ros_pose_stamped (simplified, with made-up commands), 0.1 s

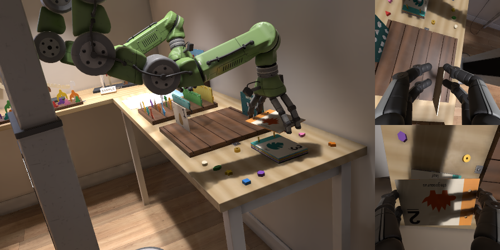R 500 -300 77, 6 2 -100, 0 100 2, 126, tips 19 -80 143, 18 80 143, -18 80 143, -18 -81 142. L 421 48 166, -15 -43 -89, -99 -1 17, 21, tips 18 18 146, 18 -19 147, -18 -19 146, -18 19 146. Base. Camera -174 -1024 454, 44 83 -34, 85 -51 -16
right_pose: {position: {x: 0.5003, y: -0.3002, z: 0.0772}, orientation: {x: 0.002, y: 1.000, z: 0.011, w: 0.028}}
right_gripper: {position: 0.1261}
right_thumb: {thumb_x: 0.0187, thumb_y: -0.0799, thumb_z: 0.1427}
right_index: {index_x: 0.0184, index_y: 0.0802, index_z: 0.1427}
right_middle: {middle_x: -0.0184, middle_y: 0.0799, middle_z: 0.1426}
right_ring: {ring_x: -0.0184, ring_y: -0.0807, ring_z: 0.1423}
left_pose: {position: {x: 0.4210, y: 0.0482, z: 0.1655}, orientation: {x: 0.705, y: -0.669, z: 0.098, w: 0.214}}
left_gripper: {position: 0.0213}
left_thumb: {thumb_x: 0.0185, thumb_y: 0.0183, thumb_z: 0.1461}
left_index: {index_x: 0.0184, index_y: -0.0190, index_z: 0.1466}
left_middle: {middle_x: -0.0184, middle_y: -0.0195, middle_z: 0.1464}
left_ring: {ring_x: -0.0184, ring_y: 0.0189, ring_z: 0.1463}
base: {forward: 0.0000, left: 0.0000, turn_left: 0.000}

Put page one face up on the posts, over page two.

right_pose: {position: {x: 0.5034, y: -0.3054, z: 0.0547}, orientation: {x: 0.051, y: 0.999, z: 0.001, w: 0.009}}
right_thumb: {thumb_x: 0.0187, thumb_y: -0.0679, thumb_z: 0.1467}
right_index: {index_x: 0.0184, index_y: 0.0615, index_z: 0.1490}
right_middle: {middle_x: -0.0184, middle_y: 0.0633, middle_z: 0.1483}
right_ring: {ring_x: -0.0184, ring_y: -0.0620, ring_z: 0.1487}
left_pose: {position: {x: 0.3986, y: 0.0856, z: 0.1411}, orientation: {x: 0.657, y: -0.730, z: 0.121, w: 0.143}}
left_gripper: {position: 0.0211}
left_thumb: {thumb_x: 0.0184, thumb_y: 0.0188, thumb_z: 0.1461}
left_index: {index_x: 0.0184, index_y: -0.0191, index_z: 0.1466}
left_middle: {middle_x: -0.0184, middle_y: -0.0193, middle_z: 0.1465}
left_ring: {ring_x: -0.0184, ring_y: 0.0181, ring_z: 0.1463}
base: {forward: -0.0001, left: -0.0001, turn_left: 0.000}
